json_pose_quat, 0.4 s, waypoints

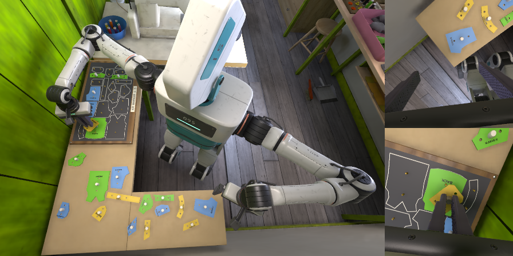R 287 -478 81, 1 0 -100, 61 -79 0, 12. L 301 279 200, 0 0 -100, 0 -100 0, 128. Base. Camera 426 100 958, -39 -12 -91, -46 88 9
{"right": {"position": [0.287, -0.478, 0.081], "rotation": [0.000, 0.947, 0.322, 0.004], "gripper": 0.012}, "left": {"position": [0.301, 0.279, 0.200], "rotation": [0.001, 1.000, 0.000, 0.000], "gripper": 0.128}, "base": [0.000, 0.000, 0.000]}

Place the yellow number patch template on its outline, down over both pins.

{"right": {"position": [0.171, -0.560, 0.080], "rotation": [0.003, 0.994, 0.109, 0.000], "gripper": 0.009}, "left": {"rotation": [0.000, 1.000, 0.000, 0.000]}}
